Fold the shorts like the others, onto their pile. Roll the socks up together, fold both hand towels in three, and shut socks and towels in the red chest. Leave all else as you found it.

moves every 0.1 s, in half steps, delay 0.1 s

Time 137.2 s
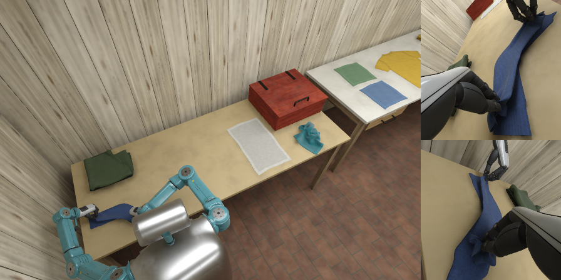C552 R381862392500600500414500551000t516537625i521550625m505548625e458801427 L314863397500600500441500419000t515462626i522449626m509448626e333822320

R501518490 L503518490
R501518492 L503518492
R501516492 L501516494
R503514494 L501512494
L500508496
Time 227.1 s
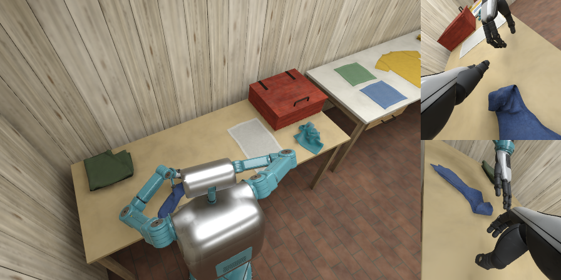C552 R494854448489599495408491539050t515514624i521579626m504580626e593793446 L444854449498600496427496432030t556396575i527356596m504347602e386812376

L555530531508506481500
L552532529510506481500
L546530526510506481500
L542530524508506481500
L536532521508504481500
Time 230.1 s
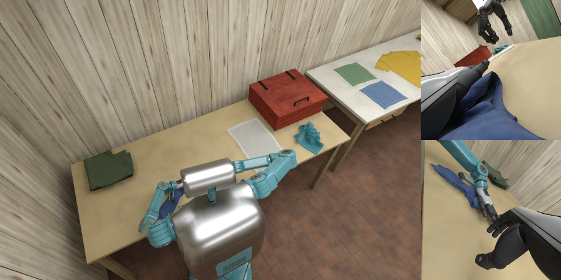C552 R494854448489599495408491539050t515514624i521579626m504580626e593793446 L454883453549587511432546442030t556396574i527356596m504347602e405831370

hold
hold
L491500491500496498500
L480502482498494498500
L474504478498494498500
L474504480500494500500
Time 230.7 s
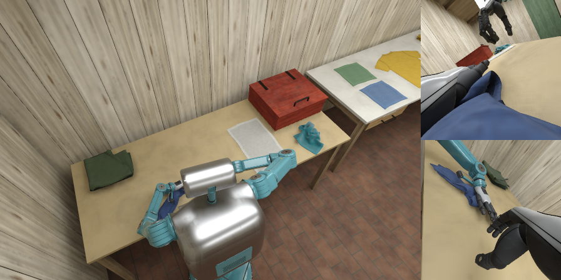C552 R494854448489599495408491539050t515514624i521579626m504580626e593793446 L452883452549586512434546441030t556396574i527356596m504347602e404832367

L474504480500494500500
L476504480500494500500
L476506480500494500500
L476504480
L474504480500496498500
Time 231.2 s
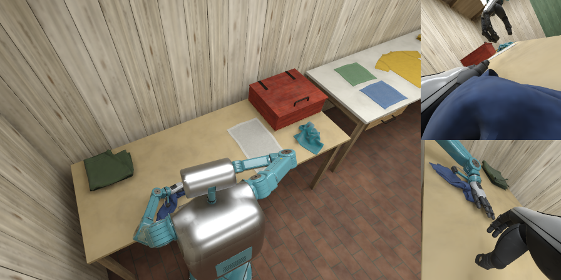C552 R494854448489599495408491539050t515514624i521579626m504580626e593793446 L445884446548586515437546437030t556396574i527356596m504347602e400833359

L476502480500494498500
L485502487500496500500t499500500
L494500495
hold
hold
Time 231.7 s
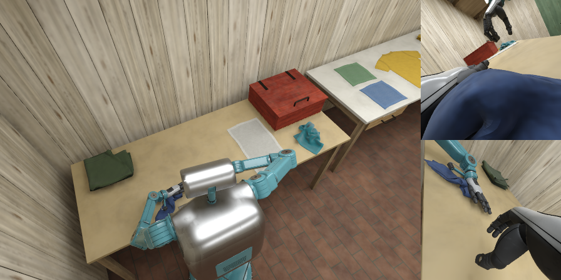C552 R494854448489599495408491539050t515514624i521579626m504580626e593793446 L440885442548586516439546435029t555396574i527356596m504347602e398832354

L498498498498500504500t501500500e488492499
L494496497495498508500
L492496497493498509500
L494496497491498509500
L496494496491498509500
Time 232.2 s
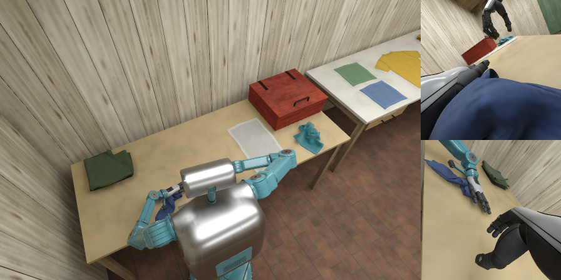C552 R494854448489599495408491539050t515514624i521579626m504580626e593793446 L439884442542590513437539433030t556396574i527356596m504347602e395830354

L492494495493498509500
L487498489495498506500
L483500482498496502500
L480502480498494500500
L480502480500494500500
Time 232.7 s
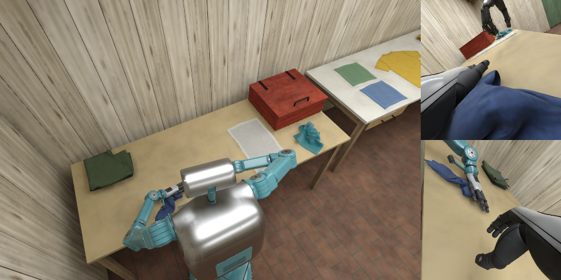C552 R494854448489599495408491539050t515514624i521579626m504580626e593793446 L435884439537592510438532429029t556396574i527356596m504347602e391828352

L480502480500494500500
L480502478500496500500
L480500478500496500500
L482498478498494500500
L482496480498494502500
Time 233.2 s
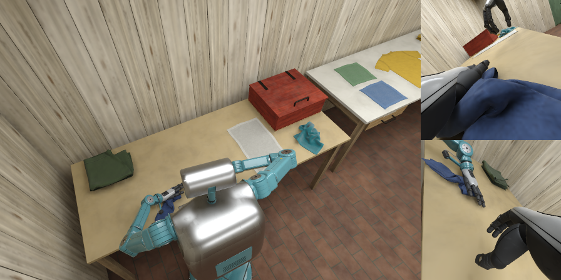C552 R494854448489599495408491539050t515514624i521579626m504580626e593793446 L430884433536592511441532426029t556396574i527356596m504347602e388827345

L482496482500496502500
L489498489500496500500
hold
hold
R496500500502496502500t500498500i500502500m500502500 L496502496500502500500
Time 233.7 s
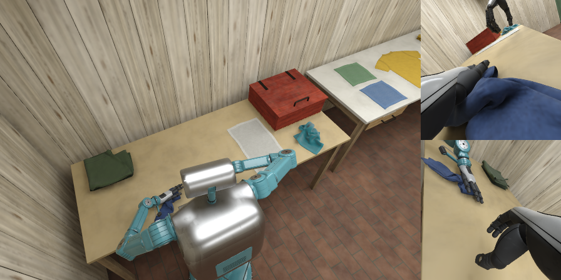C552 R494854448489599495408491539050t515514624i521579626m504580626e593793446 L427883430535593512444531424029t556396574i527356596m504347602e386825341

R490498499502492504500t500496500i500503500m500503500 L491504493
R484496501504486504500t500497500 L483506488502502498500
R480494500503484506500 L481506486
R476494502503482508500 L477506484502502500500
R472494500505478509500 L473502486500504502500
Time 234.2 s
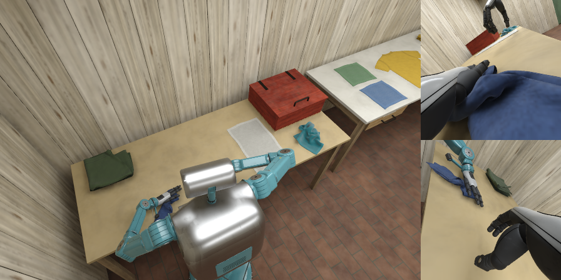C552 R490853448485599496405486528056t515511624i521582626m504582626e592793447 L423884428536592512443533425030t556396574i527356596m504346602e386825339

R470494497505478509500 L473496486497504506500e481482492
R470494497505478509500 L473490486497502510500
R468496497505478510500 L475484486497502512500
R466498495503478510500 L477482488497504512500
R466500495503478508500 L479482490497504510500
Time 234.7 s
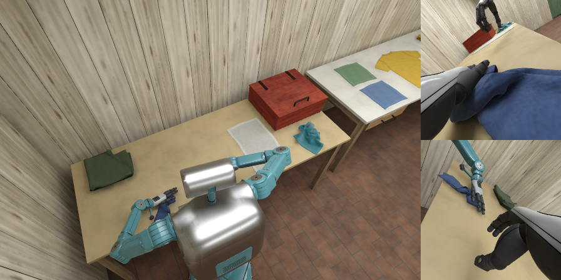C552 R482852448477597497403477507056t515511624i521582626m504582626e587794451 L416882424529595510438527426030t556396574i527356596m504346602e381821336

R464500495503478510500 L481484490495502510500
R464500493501478510500 L483484490495502512500
R464500493499478510500e459480527 L483486492493502511500
R461500490497478512500 L483486492493502511500
R459502492499478512500 L485486493493502511500
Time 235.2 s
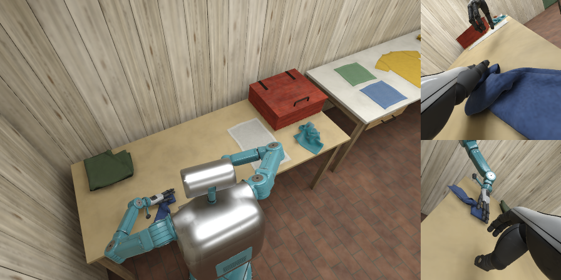C552 R473852446470595493405470489056t515511624i521582626m504582626e578792457 L411878421521598505435518427030t556396574i527356596m504346602e377815335

R459504492499480510500 L487486491493502511500
R457502490499480510500 L487486493493502511500
R457502486499478512500 L490486495493502511500
R455502486499478512500 L490486495493502511500
R457504486499480510500 L490486495493502509500
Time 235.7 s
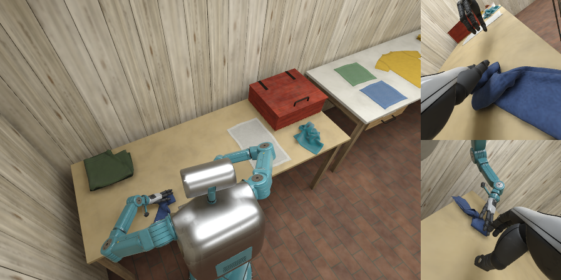C552 R461852443463592485413460471056t515511624i521582626m504582626e567796460 L407875419510599499432506427030t556396574i527356596m504346602e374811336

R461504486499482510500e462534495 L492490497493502509500
R469502489499486508500 L496492500495502508500
R478502494499490506500 L498494500
R488500497 L498496498498500502500
hold
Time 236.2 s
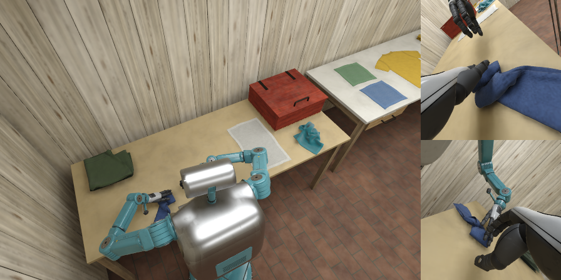C552 R451853440458588478422453459056t515511624i521582626m504582626e558805458 L405872418502600494431497428030t556396574i527356596m504346602e373809337

hold
hold
hold
R496506498498498502500t500504500i500498500m501497500
R491514493497498506500t500509500i500492500m501491500
R483520488495498510500t500512500i500488500m500488500
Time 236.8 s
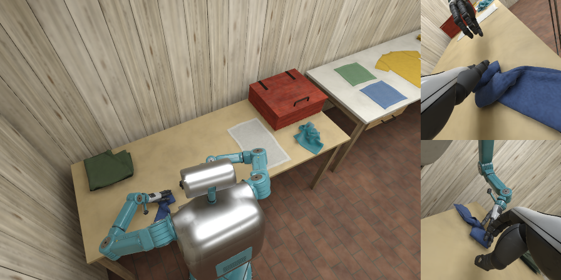C552 R451853440458588478422452459055t515512624i521582626m504582626e557806458 L405872418502600493431497428030t556396574i527356596m504346602e372809337

R479522486493496513500t500511500i500488500m500487500
R477524486491496513500t500510500i500487500m500488500
R477524486493496513500t500509500i500493500m500494500
R475522486493496513500t500503500i500495500m500496500
R473522486493496513500t500504500
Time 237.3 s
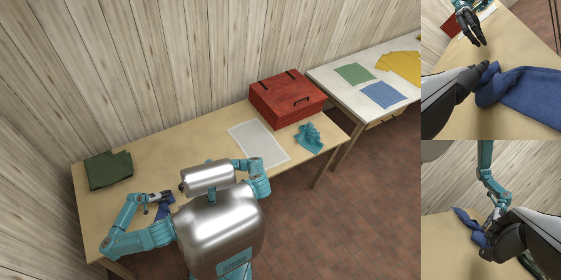C552 R444860436449580470430440460020t515529625i521564626m504564626e552817451 L405872418502600493431497428030t556396574i527356596m504346602e373809337

R473520486493496513500t501505499i500495499m500496499
R473520486493496513500t500501500i500499500m500499500
R473518486493496509500t499500500i500501500
R471518485495496508500t500499500m500501500
R469516485
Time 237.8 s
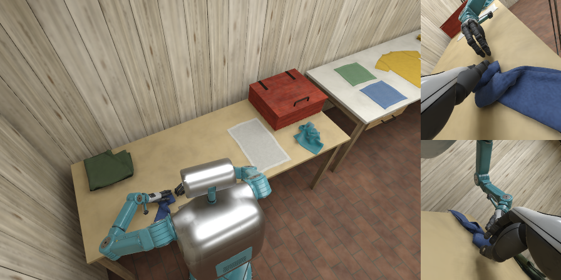C552 R437864432441572463439431461015t515532624i521562626m504562626e543826443 L405872418502600493431497428030t556396574i527356596m504346602e373809337

R469516485e469504491
R475512488e474500496
R481508492
R490502495
hold
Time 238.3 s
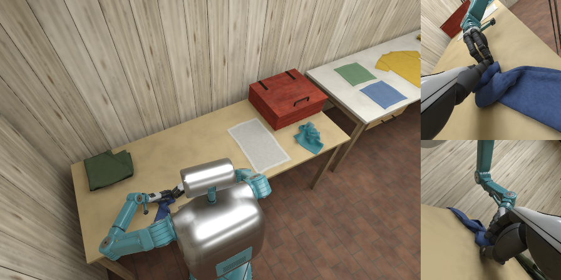C552 R430868429441571462440430462016t515532624i521562626m504562625e535827440 L405872418502600493431497428030t556396574i527356596m504346602e372809337

hold
hold
R498500500t500497500i500503500m500503500 L498492500
R498498500498502502500t500491500i500508500m500509500 L496484500
R498498500t500489500i500510500m500511500 L494478501
R498498498t500489501 L492474501
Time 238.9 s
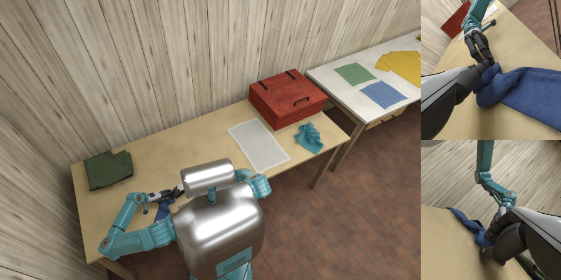C552 R429867428440571462440429462022t515529624i521566626m504566625e535828439 L404870418502600493431497428030t556396574i527356596m504346602e372808337

Rt500490501m500503500 L488474501
R498500500502500498500t500490501 L488476499
R496500502505498494500t500490501 L486476499
R494500503505496490500 L484476501
R492500503507498491500t499491501 L482478502
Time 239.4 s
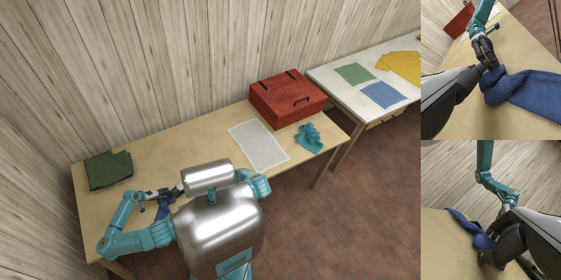C552 R429866428441572462440430461035t516523624i521573626m504573625e534827440 L401863418502600493431497428030t556396574i527356596m504346602e370805336

R490502503507500489500 L480482500
R490502505507500489500t497492500 L478482500
R490502505507500491500 L476482502
R491502505507500491500t496494500 L478486502
R491504505509500489500 L482490500
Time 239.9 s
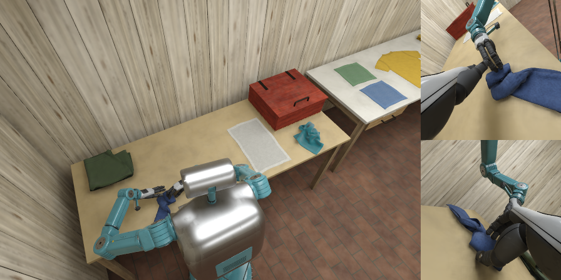C552 R426866429449579466434438457039t517519624i521573626m504573625e532823444 L396858418502600494431497428030t556396574i527356596m504346602e369802336

R492504503509500489500
R493504505507500491500t496497501
R496504504
hold
Rt497498500 L500500500
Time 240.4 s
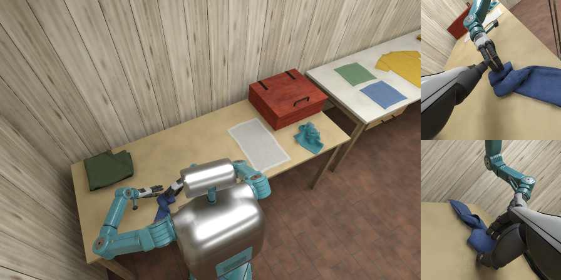C552 R425866430455584470429446454040t515518625i521573626m504573625e529818448 L394857418502600493431497428030t556396574i527356596m504346602e368801336

Rt498498500
R498504500502498498500
R494506499507496491500t498499500
R492508497514496481500t499499500e472460524
R492508497518498478500
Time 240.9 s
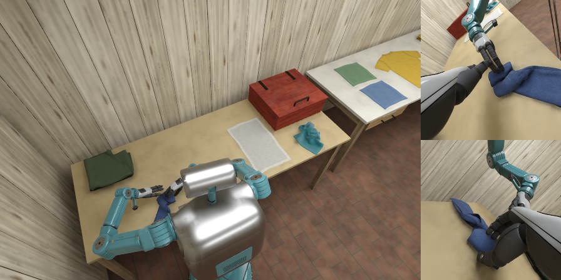C552 R425867430460588473427452451039t514520625i521573626m504573625e528817448 L394857418502600493431497428030t556396574i527356596m504346602e368801336

R492508497516498477500
R494506497512500483500t499498500
R498506500507500489500
hold
Rt499497500
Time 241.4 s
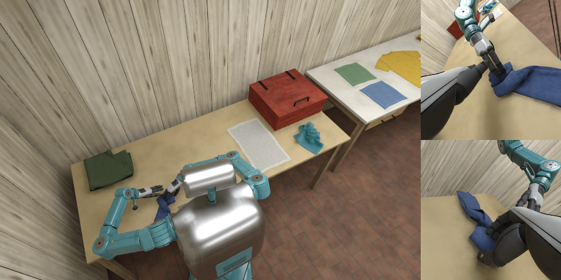C552 R424868430475595482422469446037t515521624i521573626m504573625e521806454 L394857418502600493431497428030t556396574i527356596m504346602e368801336

R502504502502500500500
hold
hold
R504502502498500502500t500501500i500496500m500497500
R506502503495500506500t500504500i500494500m500495500
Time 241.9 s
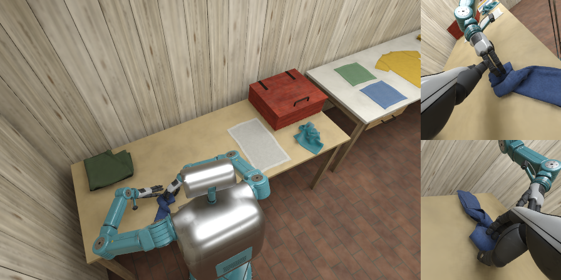C552 R424868430475595483422469446037t514521624i521573626m504573625e520806454 L394857418502600493431497428030t556396574i527356596m504346602e368801336

R506502503493500507500i500494500m500495500
R506502503495500506500t501504501i500494500m500495500
R504504502495500506500t501503500i500493500m500495500
R504504502495500506500t500504500i500493500m500495500
R506504505495500506500t500505500i500493500m500495500
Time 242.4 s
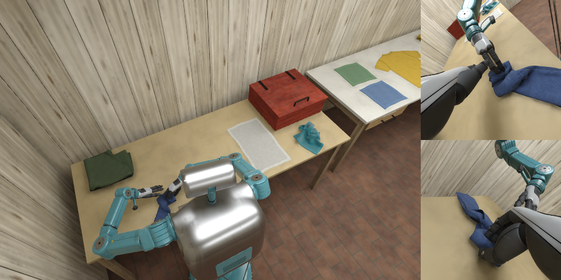C552 R425868430469593479424463447022t515527624i521563626m504565625e524810453 L394857418502600493431497428030t556396574i527356596m504346602e368801336

R504504504495500506500i500493499m500495500
R504504502495500506500t500504500i500492499m500495500
R504506502495500506500t500504500i500493499m500494500
R504506502495500506500t500505500i500494500m500494500
R504506502497500506500t500505500i500493499m500494499
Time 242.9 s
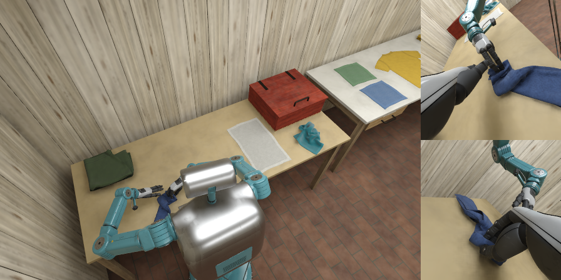C552 R426868431465590475426457449009t515532624i522555626m504558626e526813451 L394857418502600493431497428030t556396574i527356596m504346602e368801336

R504508502497500506500t500506500i499491498m500493499
R504508502495500506500t500501500i499495499m500493499
Rt500504499i499494498m500497499
R502510502t501518494i498485495m500492496
Rt503532486i497476489m501488493
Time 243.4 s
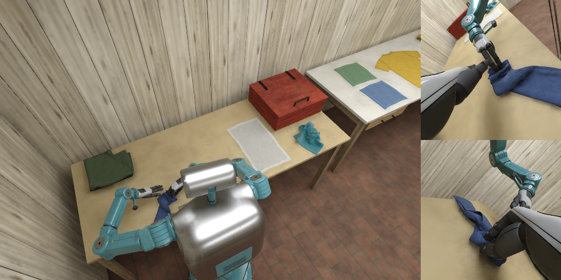C552 R426868432461588473428452450006t516534625i521553627m504555627e528816449 L394857418502600493431497428030t556396574i527356596m504346602e368801336

Rt505541479i496470484m501484491
Rt505540479
Ri496470484
Rm498485492
hold
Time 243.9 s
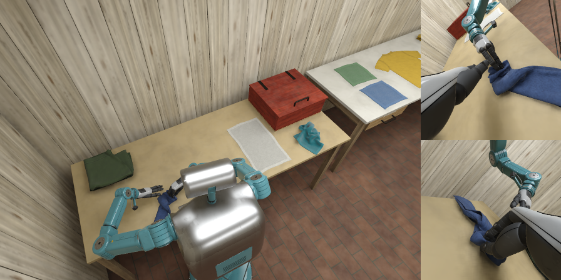C552 R426868432460588473428452450003t516536625i522553626m507554626e528816449 L394857418502600493431497428030t556396574i527356596m504346602e368801336

hold
hold
R502500500502500496500
R504492502505500494500
R506480505507500493500
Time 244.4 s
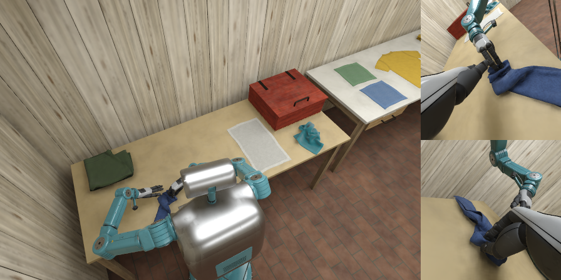C552 R427868432462588473427453450003t516536625i522553626m504554626e528816449 L394857418502600493431497428030t556396574i527356596m504346602e368801336

R505468507507498489500e499454532
R505460509509498485500e493440537
R507454511511498485500e493432537
R511448513511496485500
R511442515511496485500 L502500500
